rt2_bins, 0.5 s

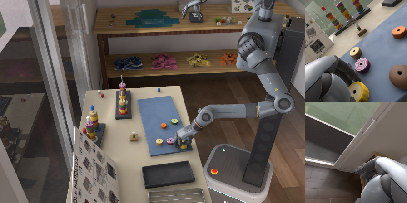R 542 -271 393, 0 0 -100, 100 0 0, 96, tips 17 -13 122, 29 106 123, 6 107 125, -18 107 121. L 256 512 29, 1 0 -100, -81 -59 0, 38, tips 17 -18 124, 26 -73 125, 6 -74 125, -13 -40 67. Base. Camera -119 1554 1121, 38 -71 -60, -89 -46 -1

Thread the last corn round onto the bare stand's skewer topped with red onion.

0 128 128 128 128 128 128 0 128 128 128 128 128 128 128 128 128 128 128 128 130 127 144 128 128 128 197 128 126 128 128 130 127 128 130 128 128 128 124 128 128 128
